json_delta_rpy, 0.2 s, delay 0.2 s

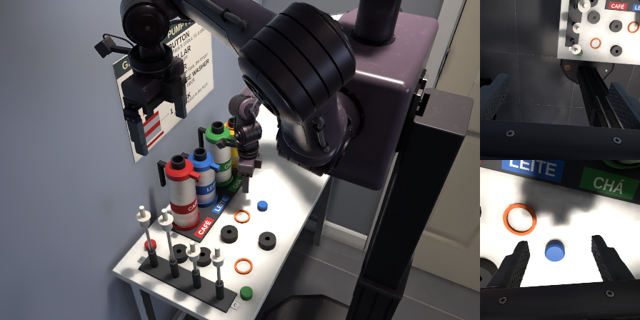R 375 -134 107, 0 0 -100, 31 -95 0, 69. L 333 294 635, 0 0 -100, 0 -100 0, 110. Base. Camera -79 767 1111, 35 -65 -67, -88 -47 0

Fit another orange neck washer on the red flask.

{"right": {"position": {"x": -4.7, "y": 21.9, "z": -14.9}, "rotation": {"roll": 0.0, "pitch": -0.1, "yaw": 0.4}}, "left": {"position": {"x": 0.1, "y": 0.9, "z": -0.2}}}
